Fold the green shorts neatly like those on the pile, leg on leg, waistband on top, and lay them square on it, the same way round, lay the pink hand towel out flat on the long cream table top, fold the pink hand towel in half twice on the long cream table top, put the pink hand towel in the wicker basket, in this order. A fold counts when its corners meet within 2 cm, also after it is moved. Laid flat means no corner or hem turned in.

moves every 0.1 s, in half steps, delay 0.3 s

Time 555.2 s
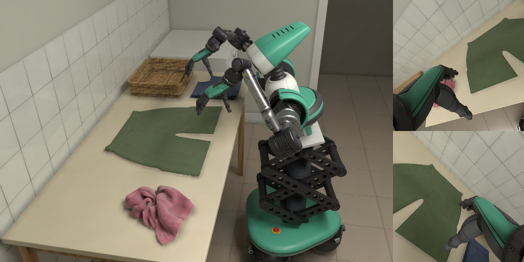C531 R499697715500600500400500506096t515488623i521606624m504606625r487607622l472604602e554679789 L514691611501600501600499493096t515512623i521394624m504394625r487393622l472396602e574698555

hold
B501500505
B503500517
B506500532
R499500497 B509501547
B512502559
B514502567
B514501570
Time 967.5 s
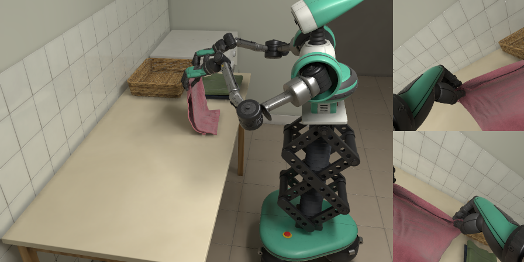C531 R495700735465593492408467522000t514541624i522553626m502552627r487547621l472549609e600693781 L486700688470593520594533487001t518463625i522446627m502449625r487453622l472451609e547691596

R465524508500500496500e482496487 L463526507498502495500
R465524508500500496500 L463524507498502495500
R465524508500500496500 L464524506500502496500
R467526509500502496500 L464524506500502496500
R466524506500502496500 L464524506500502496500
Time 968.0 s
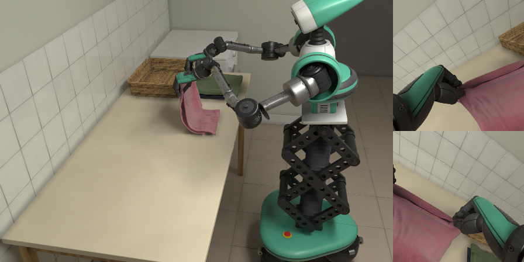C531 R485707737470595490406473522000t514541624i522553626m502552627r487547621l472549609e595694776 L476707690476595519595527486001t518463625i522446627m502449625r487453622l472451609e547692601

R466524506500500496500 L463524507500502496500
R465524508500500496500 L461524507500500496500
R464524510500500496500 L461522507500500496500
R465524508500500496500 L463522507500502496500
R465524508500500496500 L464524506498502495500
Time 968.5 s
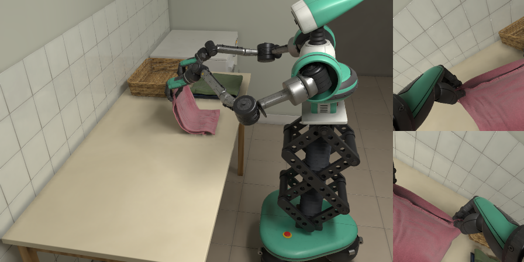C531 R476714739475596490405478523000t514541624i522553626m502552627r487547621l472549609e589693771 L466714692481596519596522484001t518463625i522446627m502449625r487453622l472451609e545692607

R465524508500500496500 L462522505498502495500
R463522507500500496500 L461522507500502496500
R463522507 L463522507
R462522509501500498500 L461522507499500497500
R463522507499500497500 L461520507499500497500
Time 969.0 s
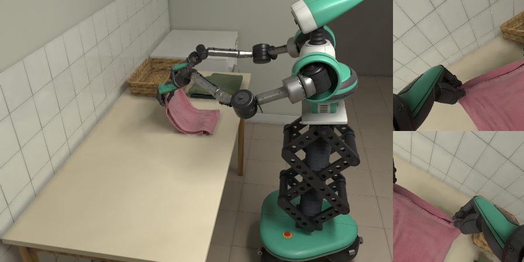C531 R466721741480597488404483523000t514541624i522553626m502552627r487547621l472549609e582692763 L456721694486597518597517482001t518464625i522447627m502449625r487453622l472451609e544690616

R467518507 L467518507499500497500
R474514507501500498500 L474516505
R479508505 L480510503500500500500
R486506503 L487506501
L494502500500500500500
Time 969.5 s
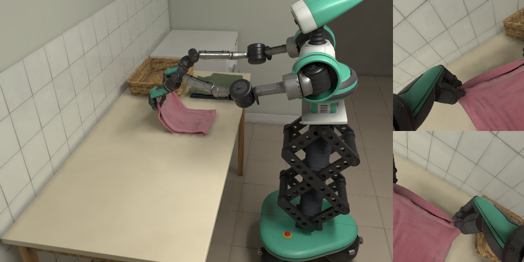C531 R456727743483598487404486523000t514541624i522553626m502552627r487547621l472549609e574688752 L446727696489598518597514481001t518464625i522447627m502449625r487453622l472451609e544684630

R497500501500500500500
R499498502
hold
L500498500
hold
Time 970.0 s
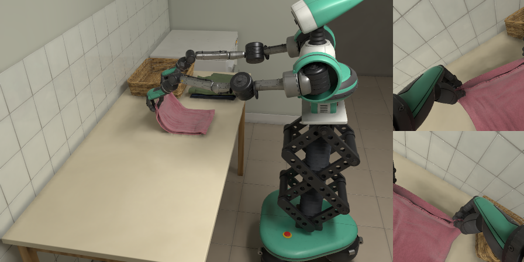C531 R454729744483598488404486523000t514541624i522553626m502552627r487547621l472549609e570684746 L444729697490598518597514481001t518464625i522447626m502449625r487453622l472451609e545680639

hold
hold
hold
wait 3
R504494500 L505494498
R511488498501500503500 L510488497501500503500
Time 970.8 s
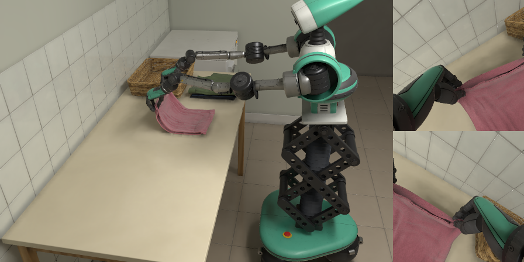C531 R454729744483598488404486523000t514541624i522553626m502552627r487547621l472549609e570684746 L444728697489598518597514481001t518464625i522447626m502449625r487453622l472451609e545680639

R518484496502502505500 L517484496500498504500
R524482494502502507500 L524480494500498506500e494524438
R533480493501502509500e533524553 L531478492501500509500
R540482491503502510500 L538480491502500511500
R544486491502502511500 L544484491504498512500
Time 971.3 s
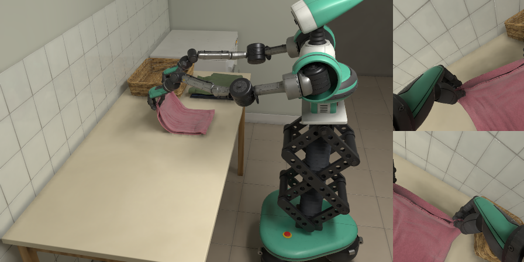C531 R456726743480597489404483524000t514541624i522553626m502552627r487547621l472549609e573687751 L446726697487597518597516482001t518464625i522447627m502449625r487453622l472451609e544684632

R548494490502502511500 L548494490502498511500
R548498490501500513500 L546500492502498511500
R547502490502500511500 L546502492502498511500
R547504490502502511500 L548502490502498511500
R547504490502502511500 L548504490504498512500
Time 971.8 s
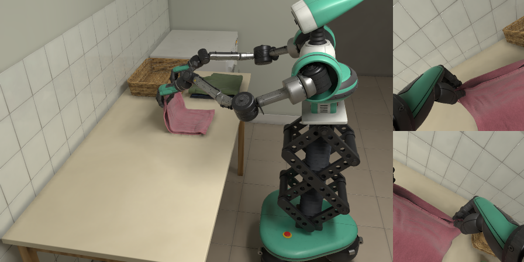C531 R467723740470595492407473525000t514541624i522553626m502552627r487547621l472549609e584694764 L457723694476595520595527484001t518463625i522446627m502449625r487453622l472451609e545691614

R547506490502502511500 L546506492503498514500
R547510490503502514500e542518524 L546510492501498513500e517518466
R544516491503502514500 L544516491502498511500
R541520492502502511500 L541520492502498511500
R535520492501502509500 L534520494502500511500
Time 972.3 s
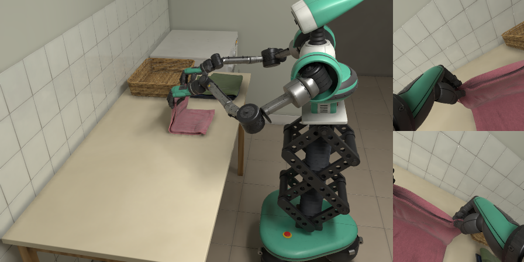C531 R480724738457590495412460526000t514541624i522553626m502552627r487547621l472549609e598702773 L470724691463590522591540487001t518463625i522446627m502448626r487453622l472451609e550700601

R528518493502500507500 L527518495501500509500
R519514494502500507500 L520514497500500504500
R514510497 L514510497500500504500
R507504498501500503500 L507506498
hold
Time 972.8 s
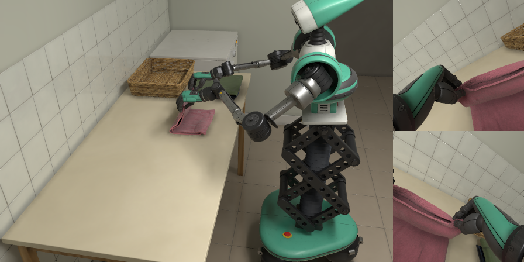C531 R488729736450586497416452526000t513541624i522553626m502552627r487547621l472549609e606706776 L478728690455586523587548489001t518463625i522446627m502448626r487453622l472451609e554704596

hold
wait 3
R504502500 L505502498
R510506497501500503500 L510506497501498503500
R514510497500500506500 L514510497502498507500
R517512496502502507500 L516514497502498507500
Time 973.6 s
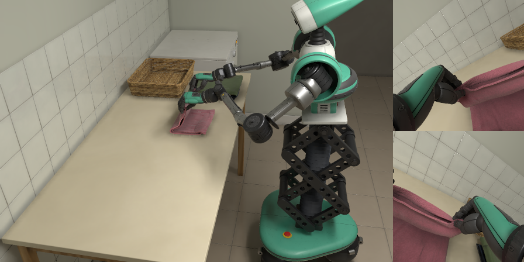C531 R489730736448586498417451526000t513541624i522553626m502552627r487547621l472549609e608708776 L479730689454586524586549489001t518463625i522446627m502448626r487453622l472451609e556705595

R521518495503502510500 L521516495501498509500
R524520494502502511500 L526520495502498511500
R526522495502502511500 L526522495502498511500
R526522495502502511500 L526522495502498511500m503513493e515512489
R526522495502502511500 L526524495502498511500
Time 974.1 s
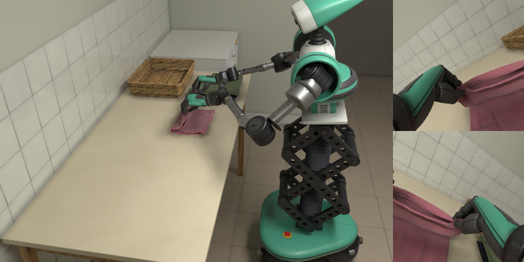C531 R493733735444583499420446526000t513541624i522553626m502552627r487547621l472549609e612711776 L483733689449583524584554491001t519463625i522446627m502448626r487453622l472451609e558708593

R526524495502502511500 L526524495502498511500
R526524495502502511500e524512498 L527524497502498511500
R524524494503500510500e524510498 L525522497502498511500
R520520497503500510500e522512493 L520520497503500510500
R516516497501502509500 L518518496502500507500
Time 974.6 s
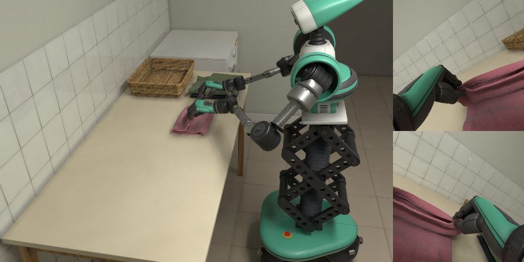C531 R500740733435576502427437526000t513541624i522553626m502552627r487547621l472549609e621716774 L490739687440576525577563494001t519462625i522445627m503448626r487453622l472451609e564714591

R514514497502502507500 L514514497502498507500
R510510497 L509510499
R504504500501500503500 L504504500501500503500
Lt503457476i496530486m502515493
hold
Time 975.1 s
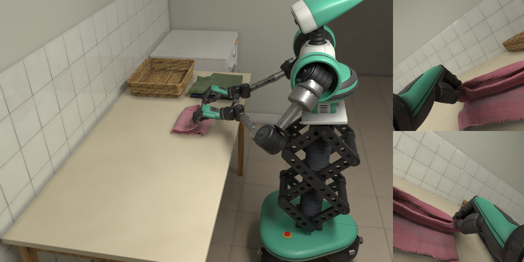C531 R505744732429570504433431526000t513541624i522553626m502552627r487547621l472549609e626719773 L495744686433570525572569496001t519462625i522445627m503448626r487453622l472451609e568717590

Lm501515492
Lt502456475
hold
Lt503455475m503515492
hold
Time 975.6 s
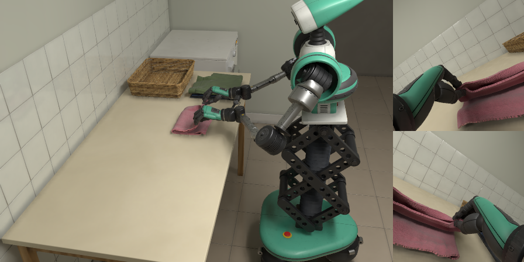C531 R505744732429570504433430525000t513541624i522553626m502552627r487547621l472549609e626719772 L495744686433570526571570496001t519463625i522446627m504448627r487453622l472451609e568717590

hold
R496494500499500497500 L496494500499500497500i496530485
R489488502498500493500 L489486502498500493500
R482480504497498490500 L480478503497502490500
R476474506498498489500 L474474505498502489500
R469468510497498484500 L466470506497502484500
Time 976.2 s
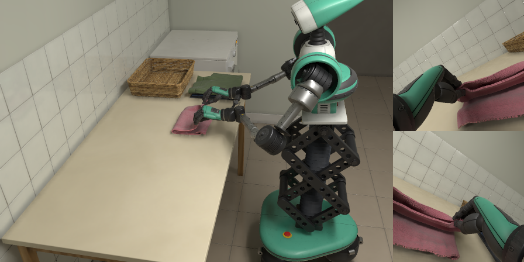C531 R504744732429570504433431526000t513541624i522553626m502552627r487547621l472549609e626719773 L495744686434570525572569496000t519462625i522446627m502449626r487453622l472451609e568717590

R462464509496496482500 L459464508496502482500
R458464510496496482500 L457464507496504482500e465466513
R456466509496498482500 L457466507496504482500
R456464509497498484500 L457464507496502483500
R458464510497496486500 L457464507497502486500
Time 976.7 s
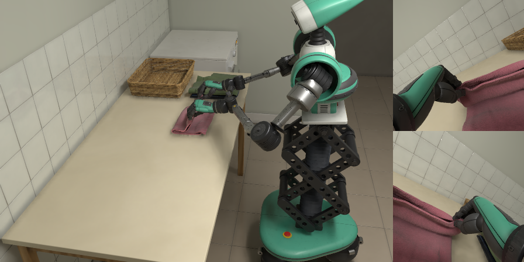C531 R497737734439579500424441526000t513541624i522553626m502552627r487547621l472549609e617714775 L487737688444579525580559493000t519462625i522446627m502450626r487453622l472451609e562712592

R458464510497498486500 L457464507499502487500
R457466512497498486500e452468497 L457468507497502486500
R453472510499498487500e452468492 L452472508497502486500
R451478511499498487500e452470484 L450478509497502486500
R449484511496498488500e453472478 L450486509499502487500
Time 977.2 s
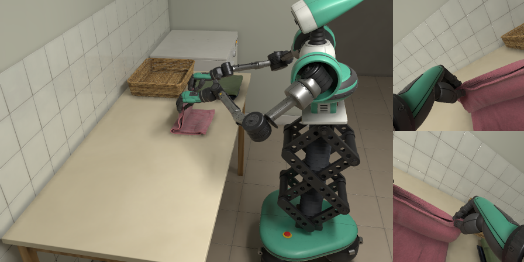C531 R486728736451587496415454526000t513541624i522553626m502552627r487547621l472549609e605707775 L476728690457587523588547489000t519463625i522446627m502450626r487453622l472451609e554704597

R448492513496498488500 L448494508499502487500
R446500512499498487500 L447498510497502486500
R446500512499498487500 L447500510498502489500
R446502512498498489500 L445504509498502489500
R448504513497498490500 L448506508498502489500
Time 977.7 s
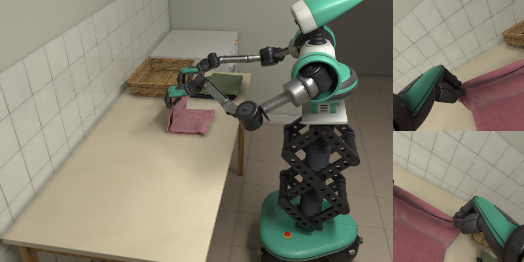C531 R473724739463592493410466525000t513541624i522553626m502552627r487547621l472549609e591699770 L463724693469593521593534486000t519463626i522446627m502450626r487453622l472451609e548696607

R455506511499498491500 L456506509497500490500
R465506508498500493500 L463506507498500493500
R474504507500500496500 L473506505500500496500
R481504506501500496500 L482504502499500497500
R491502501501500498500 L491502501
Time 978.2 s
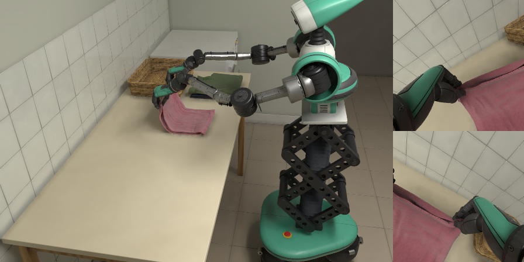C531 R459725742474596490406477524000t513541624i522553626m502552627r487547621l472549609e578691759 L449725696480596520596523483000t519463626i522446627m502450626r487453622l472451609e544689622

hold
hold
hold
hold
hold
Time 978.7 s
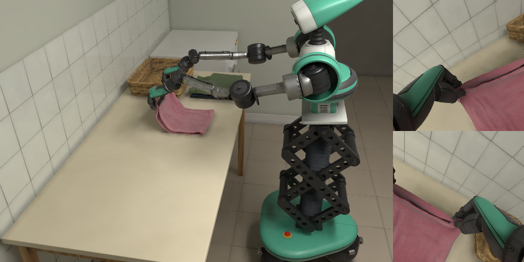C531 R455726743477597489405480524000t513541624i522553626m502552627r487547621l472549609e574688753 L445726697483597519596520483000t519463626i522446627m502450626r487453622l472451609e544685630

hold
B502500500
B507500500
B515500500
B522500500
B527501500
R495504502 B530501500
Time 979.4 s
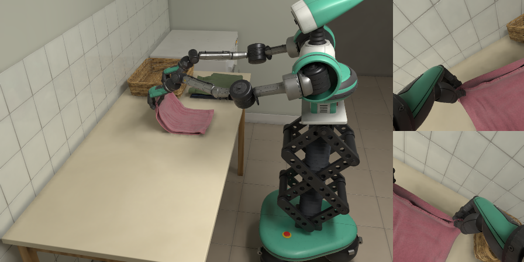C531 R454726743476597489405479524000t513541624i522553626m502552627r487547621l472549609e573688753 L444726697482597519596521483000t519463626i522446627m502450626r487453622l472451609e543685630

B530501500
B527500500
B523500500
L504496500 B517500500
B510501500
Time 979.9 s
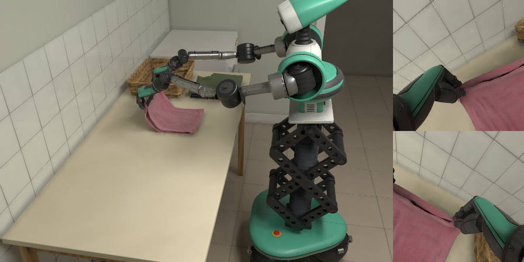C531 R439726746477597489405480524000t513541624i522553626m502552627r487547621l472549609e559688756 L429726700483597519596520483000t519463626i522446627m502450626r487453622l472451609e529685633

hold
hold
hold
hold
hold
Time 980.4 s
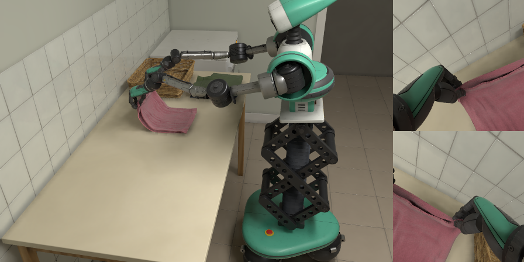C531 R431727748477597489405480524000t513541624i522553626m502552627r487547621l472549609e551688757 L421727701483597519596520483000t519463626i522446627m502450626r487453622l472451609e521685634

hold
hold
hold
hold
hold
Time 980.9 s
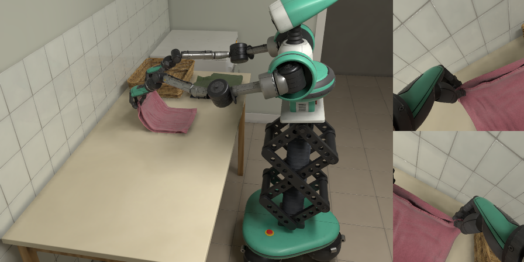C531 R432726748477597489405480524000t513541624i522553626m502552627r487547621l472549609e551688757 L422726701483597519596521483000t519463626i522446627m502450626r487453622l472451609e521685634

R500498500e500506504 L500498500e498506495
Re499512508 Le495512492
R500498500e498516512 L500498500e492518488
R500494500e498518512 L500494500e492520488
Re497524514 Le490524488
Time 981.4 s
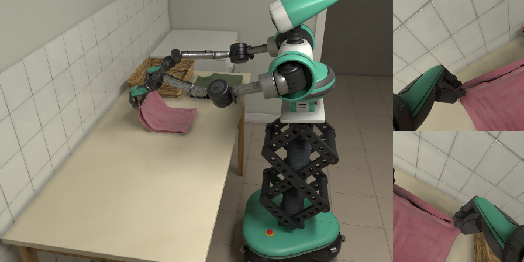C531 R432726748476597489405480524000t513541624i522553626m502552627r487547621l472549609e551689758 L422726701483597519596521483000t519463626i522446627m502450626r487453622l472451609e520686633

Re496526516 Le488526487
Re494530517 L500496500e484530485
R500496500e493532519 Le484532485
Re491534518 Le482534487
R500494500e489534517 Le482534487
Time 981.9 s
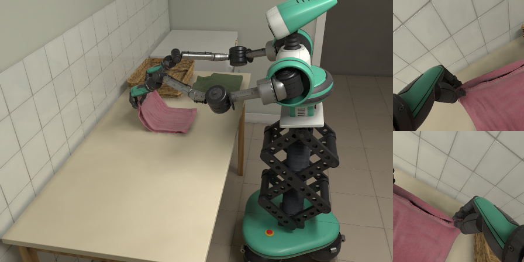C531 R432726748476597489405479524000t513541624i522553626m502552627r487547621l472549609e550694761 L422726701483597519596520483000t519463626i522446627m502450626r487453622l472451609e518691631

Re489536517 Le481536489
Re487536517 Le480536490
Re486536514 Le479536492
Re486536514 Le481536493
Re484534513 Le481536495
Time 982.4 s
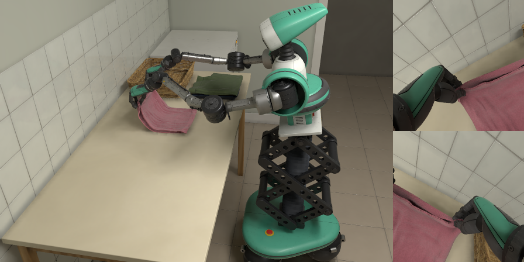C531 R432726748476597489405479524000t513541624i522553626m502552627r487547621l472549609e548704766 L422726701483597519596521483000t519463626i522446627m502450626r487453622l472451609e513701627

Re485534511 Le480534497
R500498500e483534511 Le480532497
Re484530509 Le482530497
R500500500e486528508 Le483528500
Re487524506 L500498500e485524501
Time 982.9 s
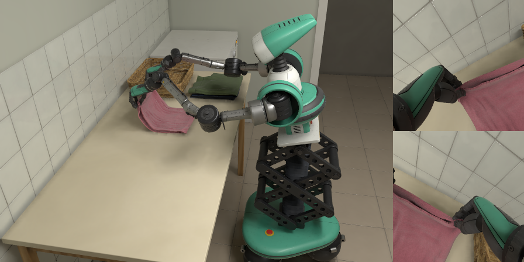C531 R432726748476597489405479524000t513541624i522553626m502552627r487547621l472549609e544714770 L422726701483597519596521483000t519463626i522446627m502450626r487453622l472451609e508711626

R502500501e488522504 Le487522500
Re490518503 L500500500e491516501
R500500500e493512502 Le493512502
R500502500e495508502 L502502501
hold
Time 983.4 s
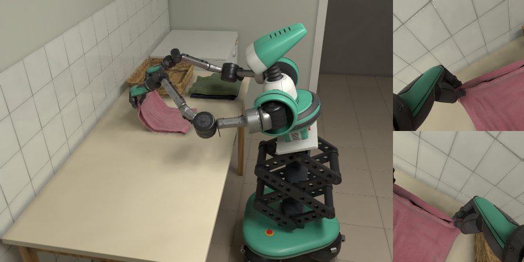C531 R432726748476597489405480524000t513541624i522553626m502552627r487547621l472549609e540721772 L422726701483597519596521483000t519463626i522446627m502450626r487453622l472451609e503718625

hold
hold
hold
hold
hold
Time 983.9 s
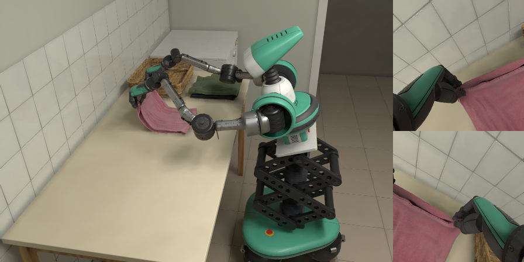C531 R432726748476597489405479524000t513541624i522553626m502552627r487547621l472549609e539723772 L422726701483597519596521483000t519463626i522446627m502450626r487453622l472451609e502720626

R498506499 L498504499
R496508500 L496508500
R493514502 L491514501
R489518502501500498500 L489518502501500498500
R486522503 L486522503
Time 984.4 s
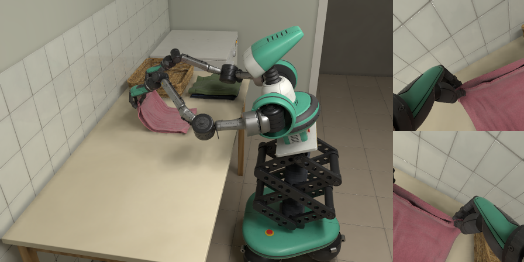C531 R432727748476597489405480524000t513541624i522553626m502552627r487547621l472549609e539723772 L422726701483597519596521483000t519463626i522446627m502450626r487453622l472451609e502720626

R483522504499500497500 L484524503501500498500
R484526503 L484526503499500497500
R484526503501500498500 L484526503499500497500
R483528504501500498500 L483526504501500498500
R482526504 L484528503501500498500
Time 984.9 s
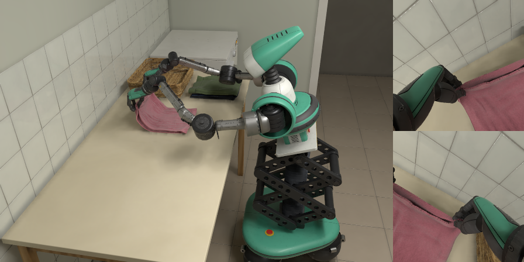C531 R429731749478597489405481524000t513541624i522553626m502552627r487547621l472549609e538724770 L418731702484597519597519483000t519463626i522446627m502450626r487453622l472451609e502721628

R483526504499500497500 L484528503
R484526503 L482526502499500497500
R484526503 L484526503
R485528505501498498500 L485526505
R486528503 L484528503501500498500
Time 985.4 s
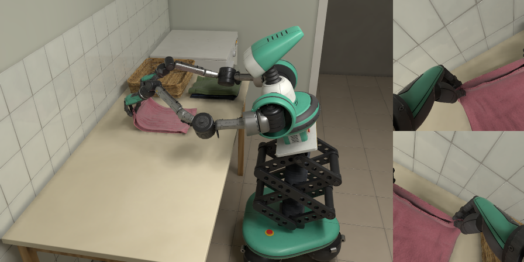C531 R424739750480597488404483524000t513541624i522553626m502552627r487547621l472549609e536724766 L414739703486597519597517482000t519463626i522446627m502450626r487453622l472451609e503722632

R484526503501500498500 L484526503
R484526503 L484526503499500497500
R484524503499500497500 L486526503
R488522504 L486522503
R490518503 L489518502500502500500
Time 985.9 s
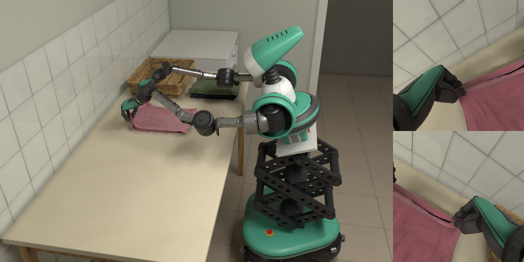C531 R419746751482598488404485523000t513541624i522553626m502552627r487547621l472549609e534724762 L409746704488597519597515482000t519463626i522446627m502450626r487453622l472451609e503722637

R493514502 L493514502
R496510500 L496510500500500500500
hold
hold
R500500500
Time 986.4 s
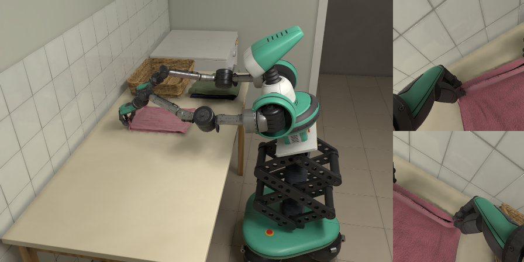C531 R416752751483598487404486523000t513541624i522552626m502552627r487547621l472549609e531723757 L406752705489598519597514481000t519463626i522446627m502450626r487453622l472451609e504720643

hold
hold
hold
R479506505506502519500 L477508504503496520500
R459512508510506536500 L459516508506494536500
R469514508507504528500 L470514506505496527500
